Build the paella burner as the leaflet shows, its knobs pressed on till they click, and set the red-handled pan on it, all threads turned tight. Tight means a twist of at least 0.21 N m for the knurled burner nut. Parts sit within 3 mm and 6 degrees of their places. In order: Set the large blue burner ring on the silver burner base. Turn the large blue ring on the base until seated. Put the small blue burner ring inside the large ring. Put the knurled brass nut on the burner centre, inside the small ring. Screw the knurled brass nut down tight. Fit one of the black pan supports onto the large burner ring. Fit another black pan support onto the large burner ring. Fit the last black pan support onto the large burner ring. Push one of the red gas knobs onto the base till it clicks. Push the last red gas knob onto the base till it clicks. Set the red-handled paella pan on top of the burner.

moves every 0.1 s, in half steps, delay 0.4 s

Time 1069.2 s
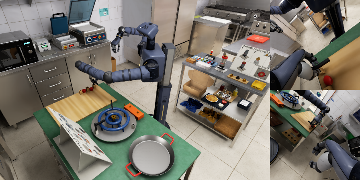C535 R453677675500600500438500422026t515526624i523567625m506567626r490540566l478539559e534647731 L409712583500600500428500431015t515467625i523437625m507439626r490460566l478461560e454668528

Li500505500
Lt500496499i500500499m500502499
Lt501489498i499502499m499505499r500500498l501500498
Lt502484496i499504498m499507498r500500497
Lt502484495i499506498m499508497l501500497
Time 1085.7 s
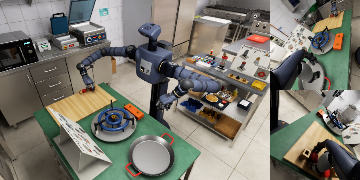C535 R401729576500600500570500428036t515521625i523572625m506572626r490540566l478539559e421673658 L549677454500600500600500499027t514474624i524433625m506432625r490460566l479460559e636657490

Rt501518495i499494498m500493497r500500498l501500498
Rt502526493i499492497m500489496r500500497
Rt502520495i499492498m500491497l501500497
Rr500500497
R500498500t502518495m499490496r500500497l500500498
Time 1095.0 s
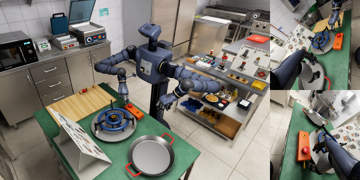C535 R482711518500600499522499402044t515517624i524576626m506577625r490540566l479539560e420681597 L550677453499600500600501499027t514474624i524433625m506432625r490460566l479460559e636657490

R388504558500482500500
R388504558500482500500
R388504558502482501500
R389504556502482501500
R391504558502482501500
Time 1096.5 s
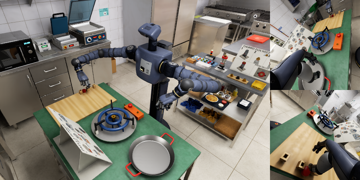C535 R390714567501600499567499426044t515517624i524576626m506577625r490540566l479539560e416672645 L549677454500600500600500499027t514474624i524433625m506432625r490460566l479460559e636657490

R501500498502500501500
R500500500
hold
hold
R500498500
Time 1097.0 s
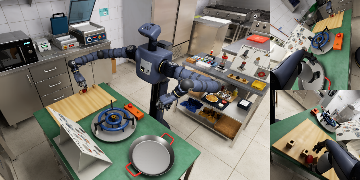C535 R386719569500600500569500428044t515517624i524576626m506577625r490540566l479539560e416673644 L550677454500600500600500499027t514474624i524433625m506432625r490460566l479460559e636657490

R501496498
hold
hold
hold
R500522500
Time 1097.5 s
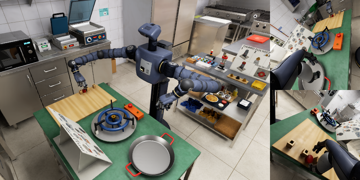C535 R386719569500600501569500428044t515517624i524576626m506577625r490540566l479539560e416673644 L549677454500600500600500499027t514474624i524433625m506432625r490460566l479460559e636657490

R500542500497500500500
R500550500e502508501
R500542500e501508498
R500524500
hold
hold
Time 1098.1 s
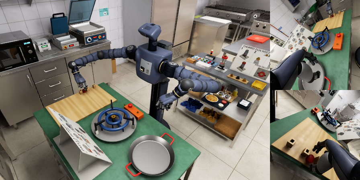C535 R386723569500600500569500428044t515517624i524576626m506577625r490540566l479539560e416675644 L550677454500600500600500499027t514474624i524433625m506432625r490460566l479460559e636657490

Rt500504500i500495500m500496500
Rt500505500m500495500
Ri500494500m500495500
Rt500504500i500494500m500495500
Rt500503500i500494500m500495500
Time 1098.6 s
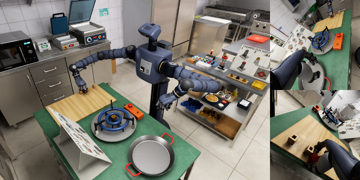C535 R386729569500600499569499428044t515517624i524576626m506577625r490540566l479539560e416676644 L549677454500600500600500499027t514474624i524433625m506432625r490460566l479460559e636657490

Rt500503500i500494500m500495500
Rt500504500i499499500m500495500
Rt500499500m500494500
Rt500509498i499494498m500496498r500500499l500500499
Rt501519495i499489497m500492496r500500497l500500497
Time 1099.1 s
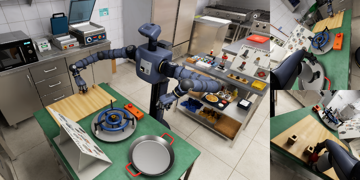C535 R386729569500600499569499428030t515523624i524567626m506568626r490540566l479539560e416676644 L549677454500600500600500499027t514474624i524433625m506432625r490460566l479460559e636657490

Rt501521495l501500497
Rt502519495r500500497
R500498500m500492497r500500497l501501497
R500486500t502519495i498490497
R501470498m499491497r500500497l500500498
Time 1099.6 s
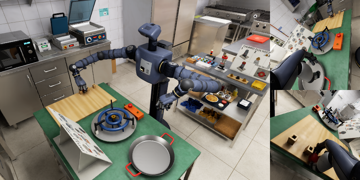C535 R386729569500600499569499428026t515524624i524564625m506566625r490540563l479539558e416676644 L549677454500600500600500499027t514474624i524433625m506432625r490460566l479460559e636657490

R500456500t502520495r500501497l500500498
R500452500i499489497l500500498
R500458500t503521494m500490496r500501497l500501498
R500470500l500501498
R500484500t503522494r500501498
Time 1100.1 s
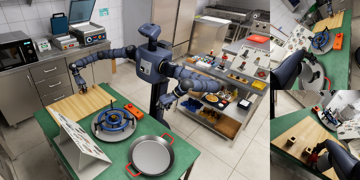C535 R386725569500600499569499428026t515524624i524565625m506566625r490540560l479540554e416675644 L549677454500600500600500499027t514474624i524433625m506432625r490460566l479460559e636657490

Ri498488497l500501499
Rt502523493r499502499
Ri497488496m499489496
R502496501t503524493i497487496
R511478495
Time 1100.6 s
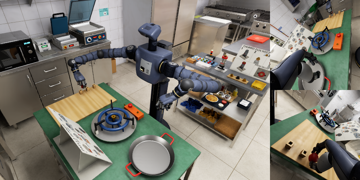C535 R386717569500600499569499428026t515524624i524565625m506566625r490542556l478541551e416672644 L549677454500600500600500499027t514474624i524433625m506432625r490460566l479460559e636657490

R525462486t503525492
R555470468i499486495
R583488448501498498500e500496500
R599498440
R602498439
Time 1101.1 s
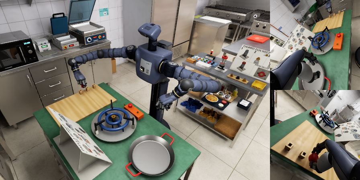C535 R388713568500600499569499428026t515524624i523565626m505565625r490543556l478542551e416671645 L549677454500600500600500499027t514474624i524433625m506432625r490460566l479460559e636657490

R600500441
R600500441
R600500441501500498500
R600500441e493508454
R600498441e494506449
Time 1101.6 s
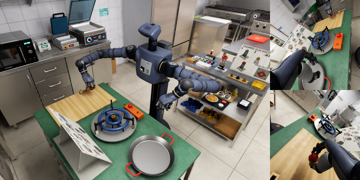C535 R414711552501600500570500428025t515524624i525564625m506566625r490543556l478542551e415672642 L549677454500600500600500499027t514474624i524433625m506432625r490460566l479460559e636657490

R600498441500500497500e496508443
R600498441e498508433
R600498441e502510428
R600498441e507508421
R600498441e511506415
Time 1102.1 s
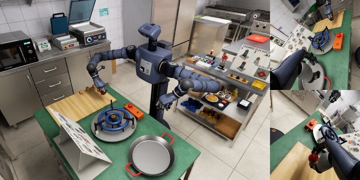C535 R438711538501600501570500428025t515524624i525564625m506566625r490543556l478542551e414675632 L549677453500600500600500499027t514474624i524433625m506432625r490460566l479460559e636657490

R600500441e517504409
R600500441500502497500e524502407
R600498441
R600498441
R600498441
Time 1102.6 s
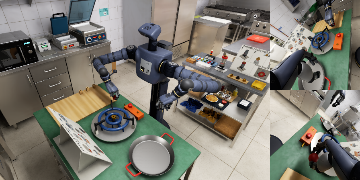C535 R466711522502600502570500428025t515524624i525564625m506566625r490543556l478542551e415676610 L549677454500600500600500499027t514474624i524433625m506432625r490460566l479460559e636657490

R599500443
R598500444500500497500
R590506449
R560522464
R529534484
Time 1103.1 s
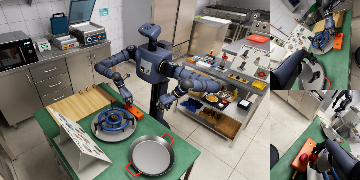C535 R494711505503600502569499428025t515524624i525564625m506566625r490543556l478542551e424677585 L549677454500600500600500499027t514474624i524433625m506432625r490460566l479460559e636657490

R508524496
hold
R499500502
hold
R500500500
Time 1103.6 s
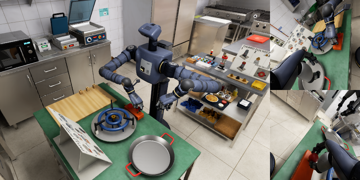C535 R510716496504600502569499428025t515524624i525564625m506566625r490543556l478542551e437679569 L550677453500600500600500499027t514474624i524433625m506432625r490460566l479460559e636657490

hold
R498502499
R498506499
R498510499
R497510498i497485495
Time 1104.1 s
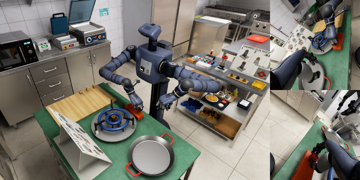C535 R510716496504600502569498428025t515524624i525564625m506566625r490543556l478542551e437680569 L550677453500600500600500499027t514474624i524433625m506432625r490460566l479460559e636657490

R497510498
R498512499
R500512500e500500500
R500512500
R499514502
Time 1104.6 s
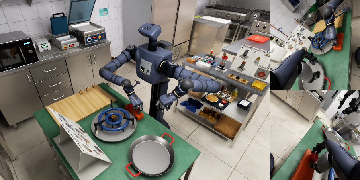C535 R510718495504600502569498428025t515524624i524564625m505566625r490543556l478542551e437681569 L550677453500600500600500499027t514474624i524433625m506432625r490460566l479460559e636657490

R500516500
R498506499
hold
hold
hold
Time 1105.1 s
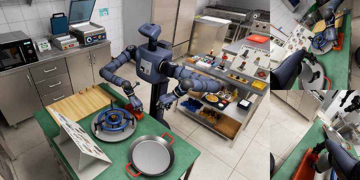C535 R510721495504600502569498428025t516524624i524564625m505566625r490543556l478542551e437682570 L550677454499600500600501499027t514474624i524433625m506432625r490460566l479460559e636657490

R498506499t503537486i496480492m500484493
R498512499t504543481i496476490m500481491
R498516499t505544479i496475489m500479490
R498520499t505545479m499480491
R497524498i500475490
R494524498
